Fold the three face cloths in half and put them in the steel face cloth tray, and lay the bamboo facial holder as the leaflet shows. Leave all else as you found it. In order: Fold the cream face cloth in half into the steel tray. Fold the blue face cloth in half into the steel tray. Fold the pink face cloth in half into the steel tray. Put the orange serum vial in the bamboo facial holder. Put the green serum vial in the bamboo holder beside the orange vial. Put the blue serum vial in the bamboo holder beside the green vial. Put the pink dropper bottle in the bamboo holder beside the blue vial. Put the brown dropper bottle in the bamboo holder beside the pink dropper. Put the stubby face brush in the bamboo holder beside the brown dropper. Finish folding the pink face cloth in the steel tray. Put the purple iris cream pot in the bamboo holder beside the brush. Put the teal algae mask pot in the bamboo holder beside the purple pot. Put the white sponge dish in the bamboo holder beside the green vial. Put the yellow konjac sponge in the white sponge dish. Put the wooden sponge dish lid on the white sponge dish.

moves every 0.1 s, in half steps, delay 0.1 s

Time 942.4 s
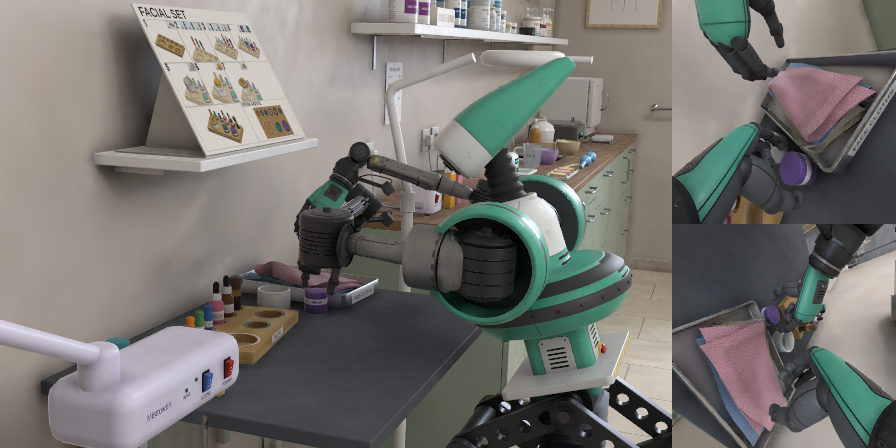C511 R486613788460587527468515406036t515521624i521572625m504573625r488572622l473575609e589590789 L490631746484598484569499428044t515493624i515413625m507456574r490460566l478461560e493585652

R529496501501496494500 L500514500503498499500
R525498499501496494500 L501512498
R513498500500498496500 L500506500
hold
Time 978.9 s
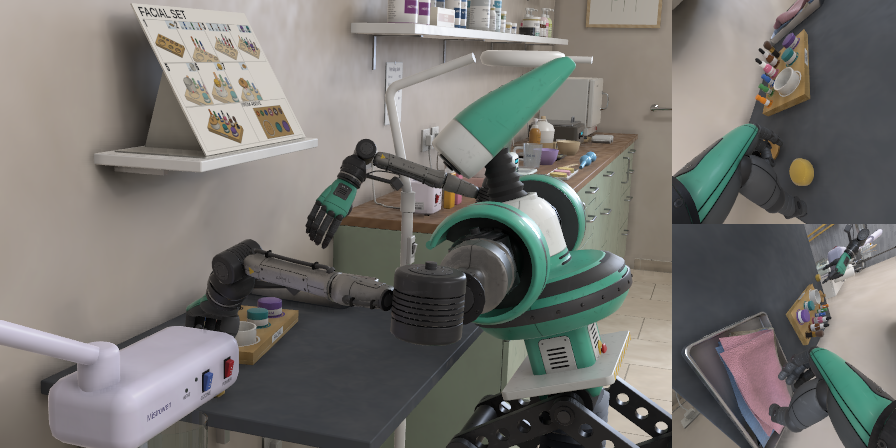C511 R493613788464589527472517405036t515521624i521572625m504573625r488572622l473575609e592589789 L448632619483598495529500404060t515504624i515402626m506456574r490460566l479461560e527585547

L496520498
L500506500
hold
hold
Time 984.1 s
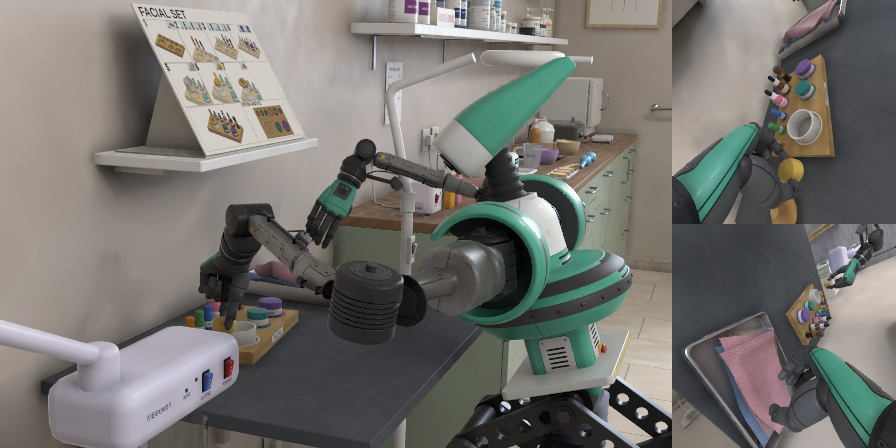C511 R493613788464589527472517405036t515521624i521572625m504573625r488572622l473575609e592589789 L450622652484599495531500405019t515479624i515433625m506456567r490459559l479459553e507588560

L509498558
L508500556500498500500
L507502553
L505506547
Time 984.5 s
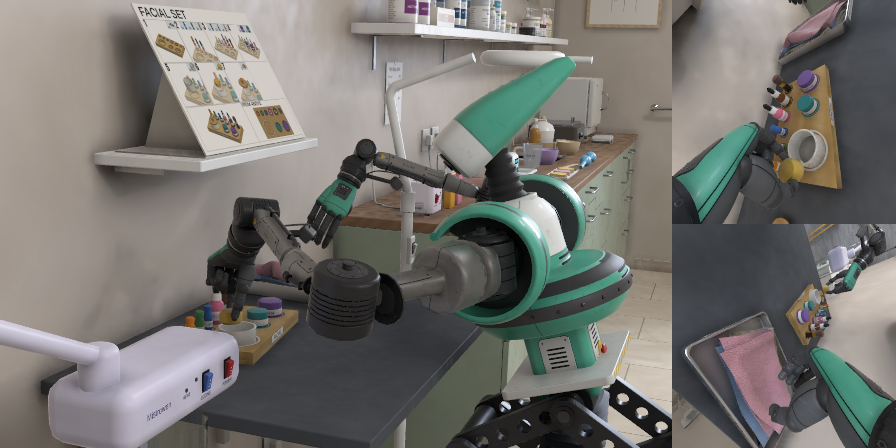C511 R493613788464589527472517405036t515521624i521572625m504573625r488572622l473575609e592589789 L452621664484599494532500405019t515479624i515434625m506456567r490459559l479459553e500589567

L506512541
L504518531
L503524521
L503526513
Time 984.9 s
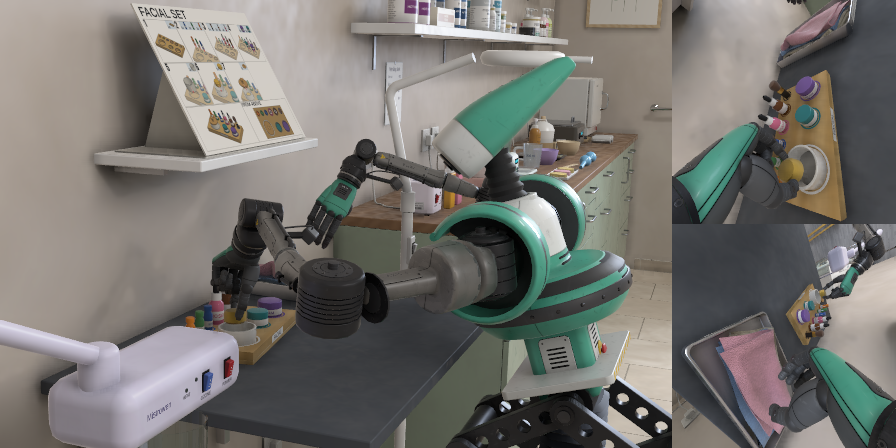C511 R493613788464589527472517405036t515521624i521572625m504573625r488572622l473575609e592589789 L453624672484599494532500405019t515478624i515434625m506456567r490459559l479459553e495591574

L503526508
L502516505
hold
Lt501494499
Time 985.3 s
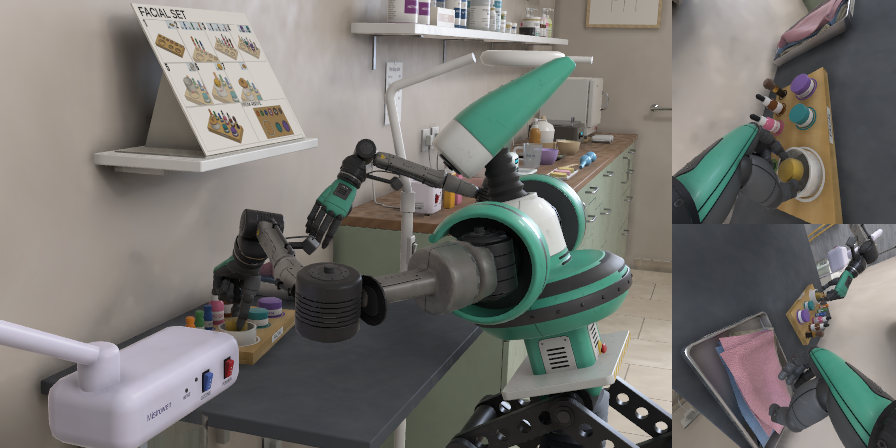C511 R493613788464589527472517405036t515521624i521572625m504573625r488572622l473575609e592589789 L453629674484599494532500405019t515478624i515434625m506456567r490459559l479459553e495593575

L501498498
hold
hold
Lt500497500i500502500
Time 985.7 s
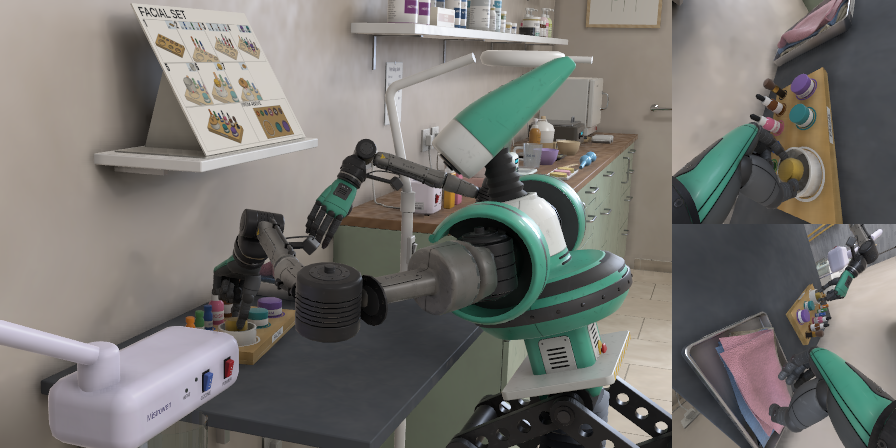C511 R493613788464589527472517405036t515521624i521572625m504573625r488572622l473575609e592589789 L453629674484599495532500405018t516478624i515434625m506456567r490459559l479459553e495592575

Lt500501500i500501500
Li500499500
Lt500502500i500499500
Lt500502500i500498500
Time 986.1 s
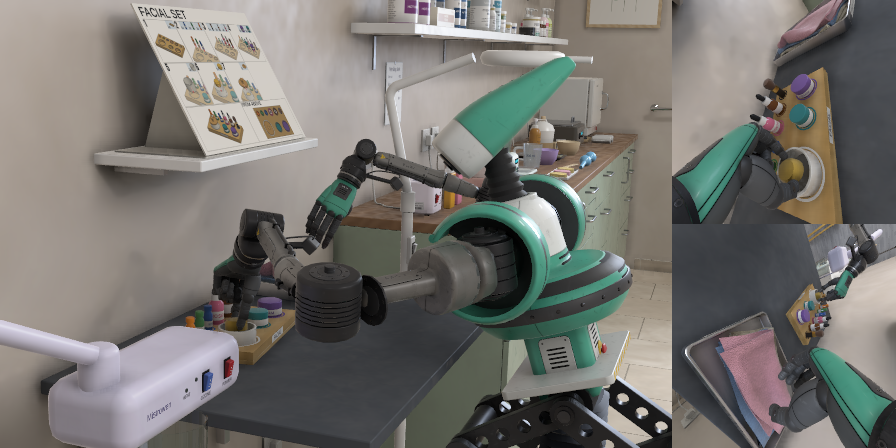C511 R493613788464589527472517405036t515521624i521572625m504573625r488572622l473575609e592589789 L453629674484599495532500405020t515479624i515432625m506456567r490459559l479459553e495592575

Lt500503500i500497500
Lt500506500i500491500m500500502r500500502l500500502
Lm500499503l500500503
Lt500502500i500494500m500500506
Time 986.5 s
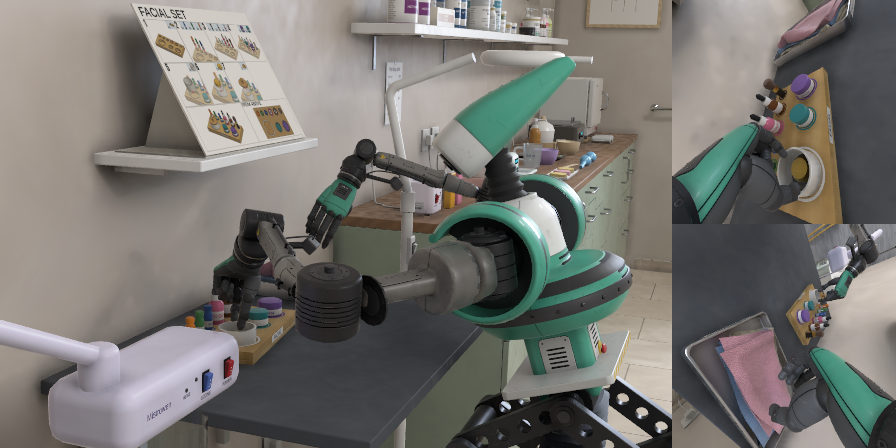C511 R493613788464589527472517405036t515521624i521572625m504573625r488572622l473575609e592589789 L453629674484599495532500405028t515484624i515426626m506456568r490459560l478459554e495592575

Lr500500502
Lm500501504l500500502
Lr500500502
Lr500500502
Lr500500502l500501501
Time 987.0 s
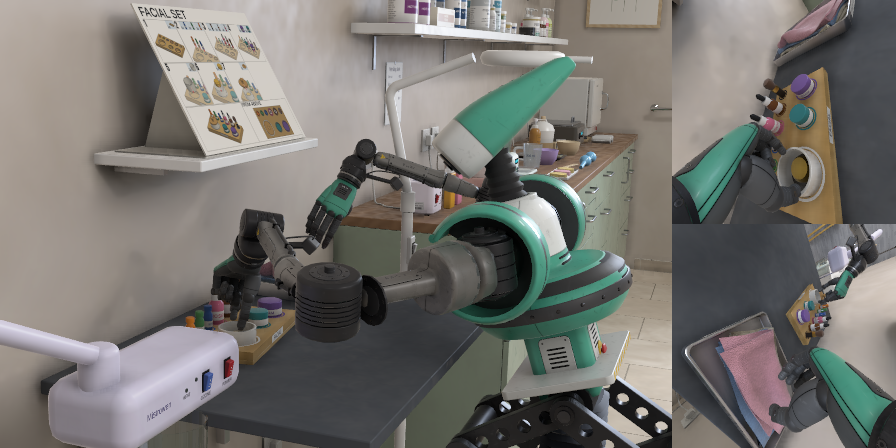C511 R493613788464589527472517405036t515521624i521572625m504573625r488572622l473575609e592589789 L453629674484599495532500405031t515485624i515422626m506457574r490459563l478459558e495592575

Lr500500502
hold
Lr500501501l501500501
L501492498r500501501
L502478496l501501501e501486498
L498470490
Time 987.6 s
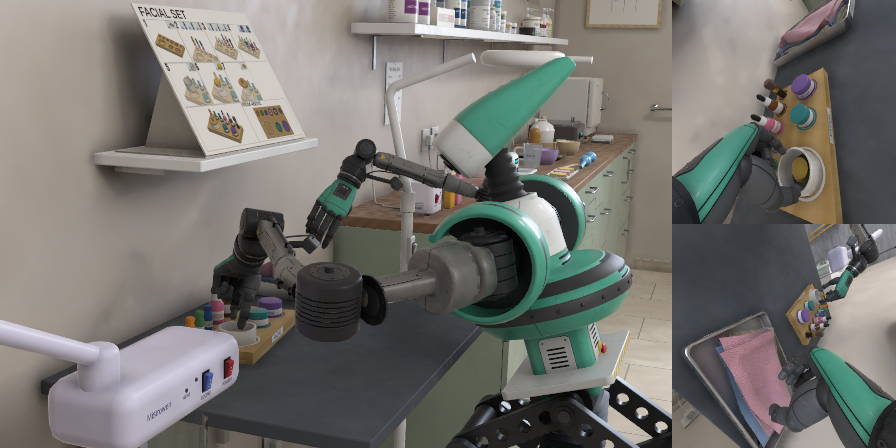C511 R493613788464589527472517405036t515521624i521572625m504573625r488572622l473575609e592589789 L453628674484599495532500405030t515485624i515422626m506457574r490460566l478460559e495592575

L491472478
L483480462
L474488449
L470494440499500502500
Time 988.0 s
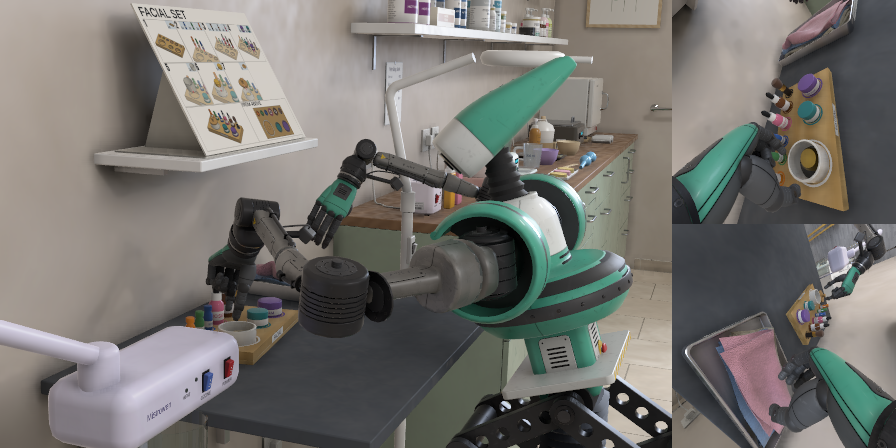C511 R493613788464589527472517405036t515521624i521572625m504573625r488572622l473575609e592589789 L451622668484599495532500405030t515485624i515422626m506457574r490460566l479461559e496590572

L468494435
L466496434500502500500
L462502434
L458510436500502500500
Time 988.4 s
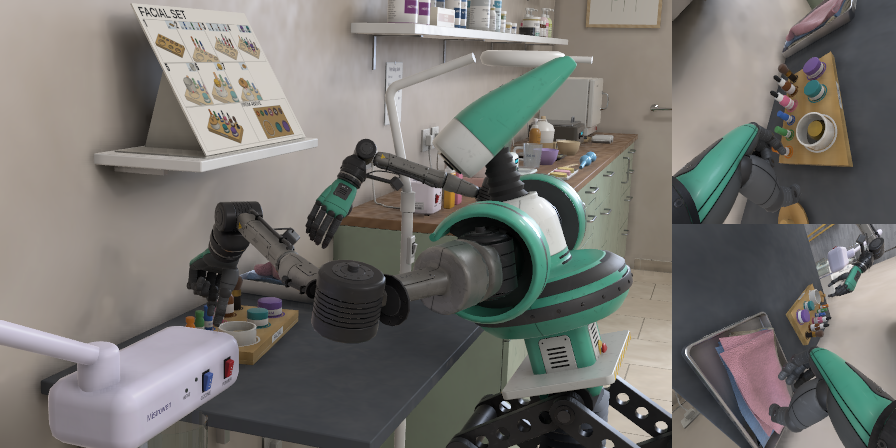C511 R493613788464589527472517405036t515521624i521572625m504573625r488572622l473575609e592589789 L443622654483598495531500405030t515485624i515422626m506457574r490460566l479461559e502590565

L456514442
L456520446500502500500
L456522449
L464528457
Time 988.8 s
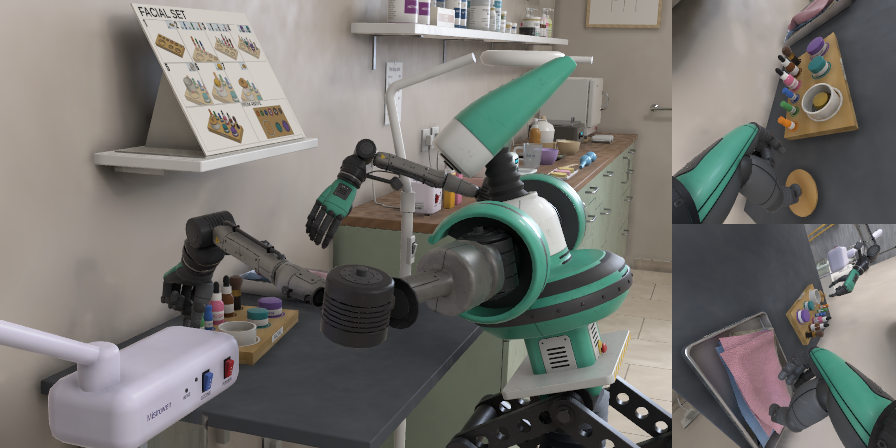C511 R493613788464589527472517405036t515521624i521572625m504573625r488572622l473575609e592589789 L434625642483598495530500405030t515485624i515422626m506457574r490460566l479461559e505590562

L472532468
L481536479
L487536491499502502500
L493530496
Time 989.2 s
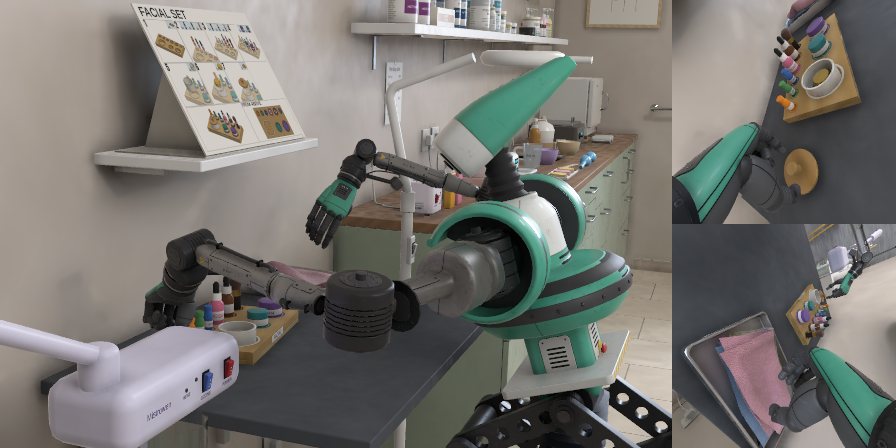C511 R493613788464589527472517405036t515521624i521572625m504573625r488572622l473575609e592589789 L428632636483598495530500405030t515485624i515422626m506457574r490460566l479461559e505592562

L496514498500500500500e501494498
Le501492498
hold
hold
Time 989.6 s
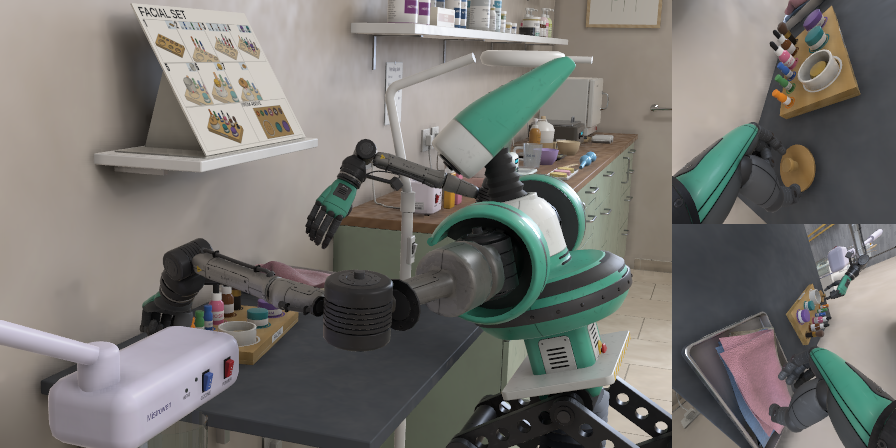C511 R493613788464589527472517405036t515521624i521572625m504573625r488572622l473575609e592589789 L427635635483598495530500404030t515485624i515422626m506457574r490460566l479461559e505592562

L502500505t500495500i500505500
L502500510
Li500505500
Lt500496500i500505500
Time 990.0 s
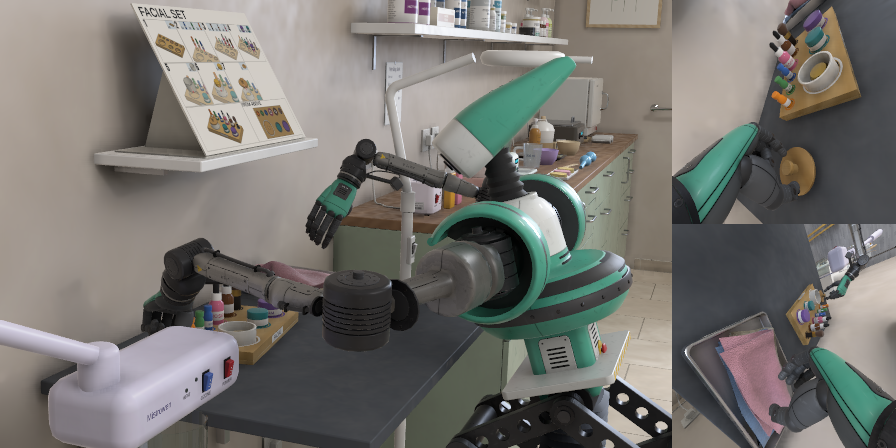C511 R493613788464589527472517405036t515521624i521572625m504573625r488572622l473575609e592589789 L428635637483598495529500404024t515481624i515426626m506457574r490460566l479461559e505592562

Li500505500
Lt500497500i500506500
Lt500497500i500506500
Lt500496500i500506500
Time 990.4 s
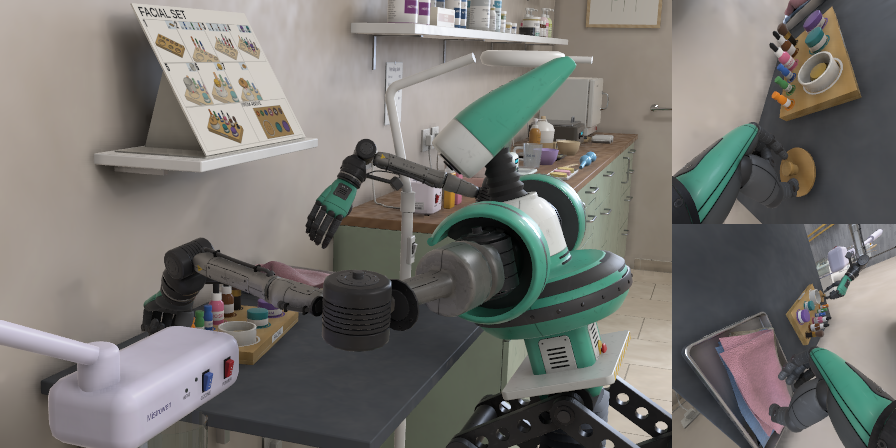C511 R493613788464589527472517405036t515521624i521572625m504573625r488572622l473575609e592589789 L428635637483598495529500404018t515477624i516432626m506457574r490460566l479461559e505592562

Li500506500
Lt499496500i500506500
Lt499496500i500506500
Lt500496500i501507500
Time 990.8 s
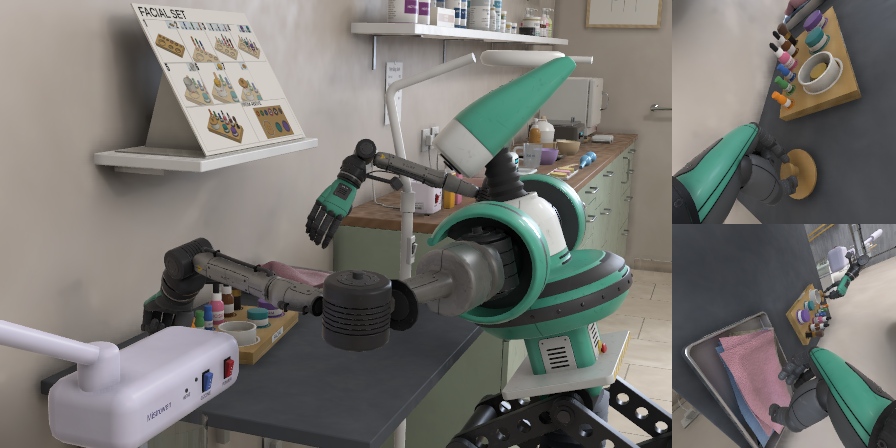C511 R493613788464589527472517405036t515521624i521572625m504573625r488572622l473575609e592589789 L428635637483598495529500404011t515473624i516439626m506457574r490460566l479461559e505592562

Lt501497499i501505498
Lt501493498i501508496m500500498r500500498l500500498
Lt501488497i502511495m500500497r500500497
Lm500500497l501500497
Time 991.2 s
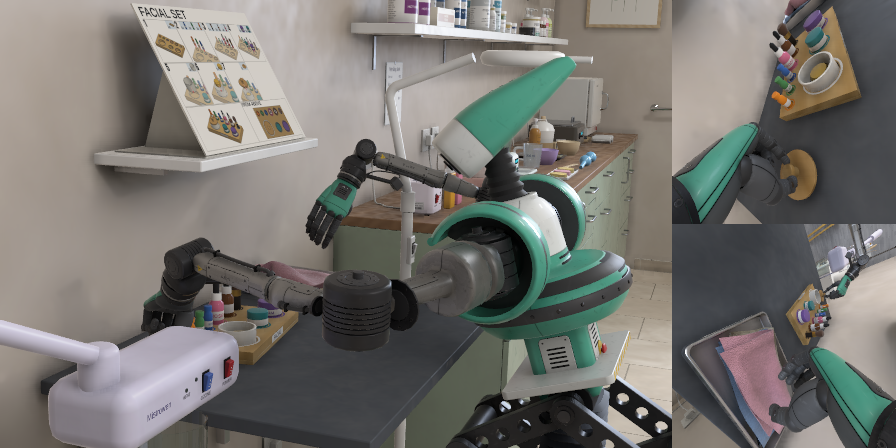C511 R493613788464589527472517405036t515521624i521572625m504573625r488572622l473575609e592589789 L428635637483598495529500404009t515473624i516442625m506457573r490460565l479461558e505592562

Lt501488497m500500497r500500497l501499497
Lm500500497r500500497
Lm500500497r500500497l500500498
Lm500500497r500500497l500500498
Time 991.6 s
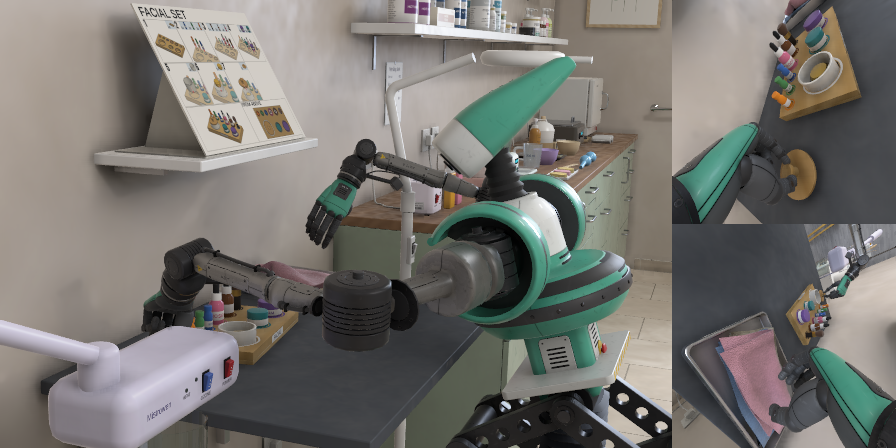C511 R493613788464589527472517405036t515521624i521572625m504573625r488572622l473575609e592589789 L428635637483598495530500404008t515472624i517442625m506456569r490460561l479460555e505592562

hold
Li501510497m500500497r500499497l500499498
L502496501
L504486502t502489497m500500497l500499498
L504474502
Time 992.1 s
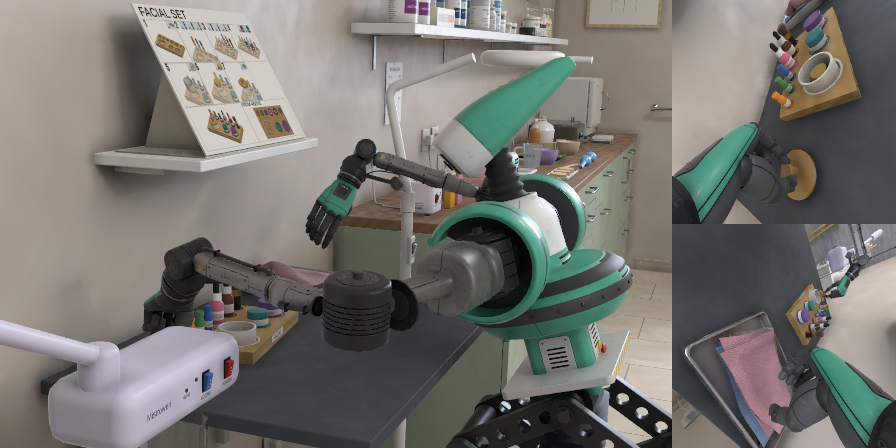C511 R493613788464589527472517405036t515521624i521572625m504573625r488572622l473575609e592589789 L428635637483598495529500404008t515472624i516442625m506456565r490459557l478459552e505592562

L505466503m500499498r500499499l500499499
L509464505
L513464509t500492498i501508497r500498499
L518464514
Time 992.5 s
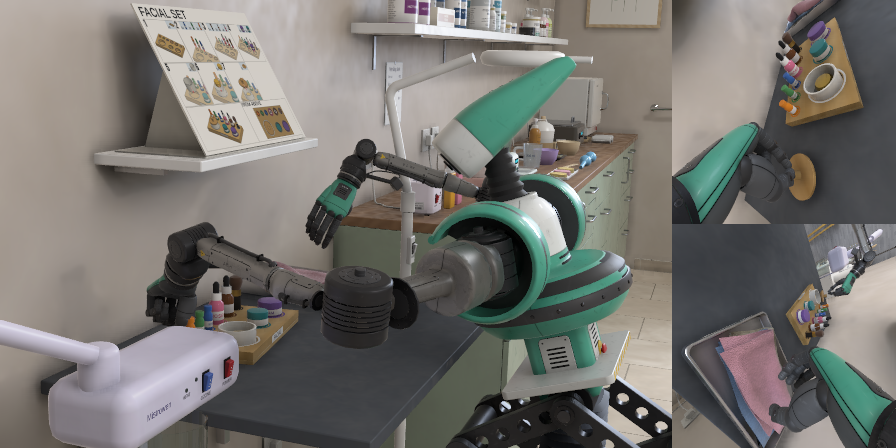C511 R493613788464589527472517405036t515521624i521572625m504573625r488572622l473575609e592589789 L429628638483598495529500404000t517463622i517450623m506455563r490459556l478458551e505591562

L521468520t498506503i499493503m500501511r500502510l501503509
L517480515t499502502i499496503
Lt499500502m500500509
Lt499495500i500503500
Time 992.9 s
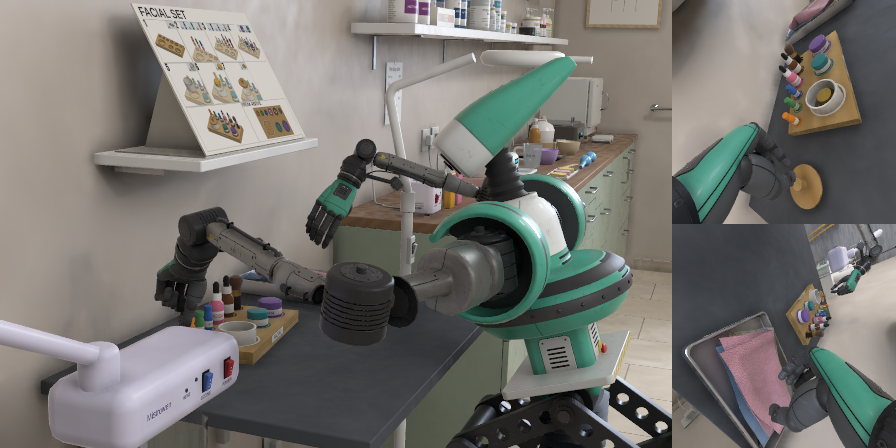C511 R493613788464589527472517405036t515521624i521572625m504573625r488572622l473575609e592589789 L433623641483598495529500404000t515466624i516446625m506457571r490460564l479461558e505589562

Lt500499500i500501500
L498502499t500506500i499490500
L497504496t500513500i498483500
L494508495t500516500i499480500
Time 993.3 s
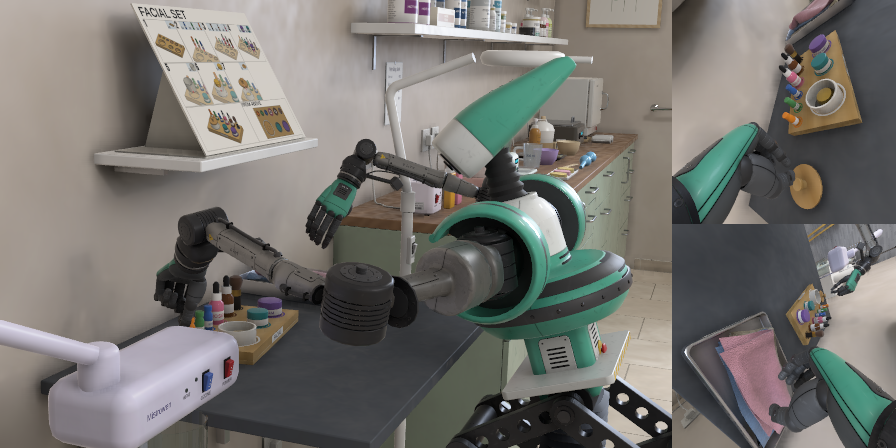C511 R493613788464589527472517405036t515521624i521572625m504573625r488572622l473575609e592589789 L432623641483598495529500404003t515467624i516442625m506456574r490460566l479461560e504590562

L490510493t500512500
L490512493t500507500i500493500
L491512491
L489514490
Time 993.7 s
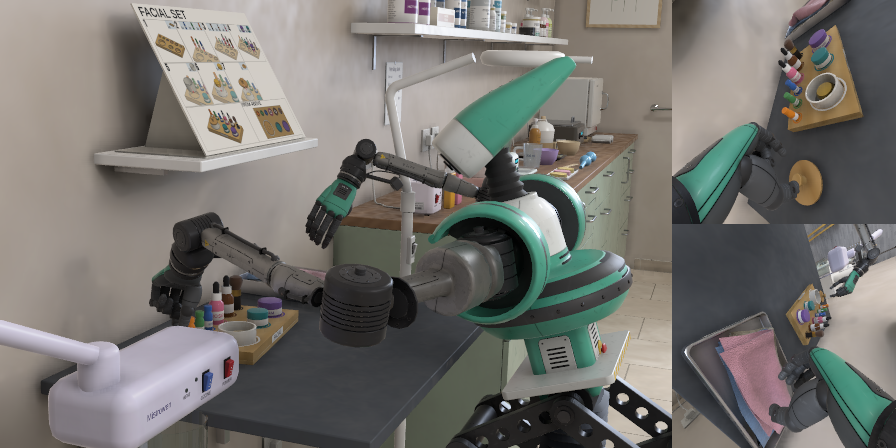C511 R493613788464589527472517405036t515521624i521572625m504573625r488572622l473575609e592589789 L431625639483598495529500404025t515480624i515426625m506456575r490460566l479461560e504590563

L489514490
L490516493
L490518493
L492518494
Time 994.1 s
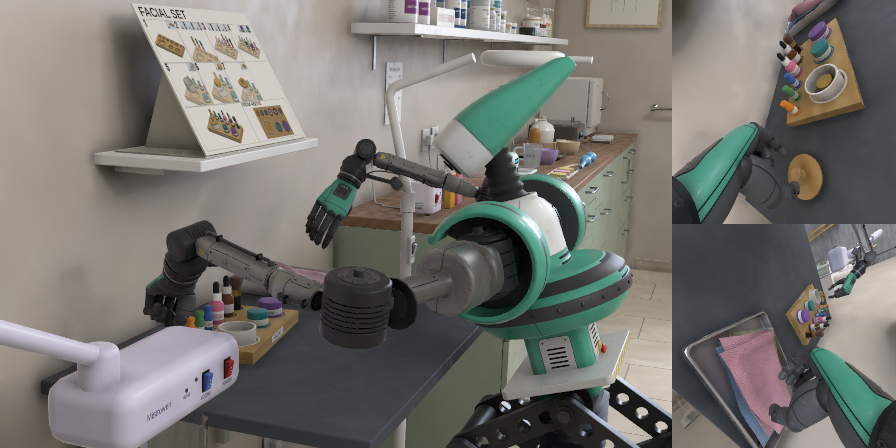C511 R493613788464589527472517405036t515521624i521572625m504573625r488572622l473575609e592589789 L428629637483598495529500404026t515482624i515425625m506456575r490460566l479461560e504591563

L495518497500502500500
L498520499
L498520499
L496518498
